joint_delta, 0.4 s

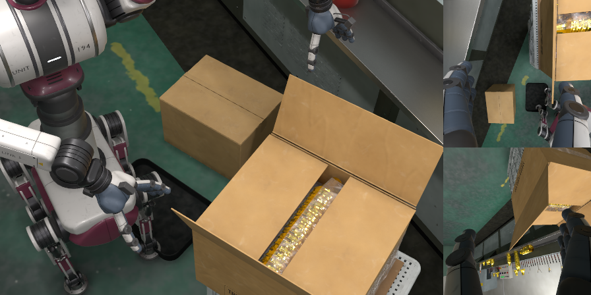R joints 123 15 57 78 -54 -39 -84, 673 23 1104, 36 47 -81, -70 71 10, 126, tips 0 -75 145, 23 74 147, 0 74 147, -23 74 147. L joints 144 17 -62 83 41 -54 29, 435 687 1116, 22 16 -96, 31 -95 -9, 126, tips 0 76 145, 23 -74 147, 0 -74 147, -23 -74 147. Torso joints 226. Camera 1415 -196 2322, -54 30 -79, 49 87 0

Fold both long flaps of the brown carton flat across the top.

R331506626339523515188500 L407600535328534521576500
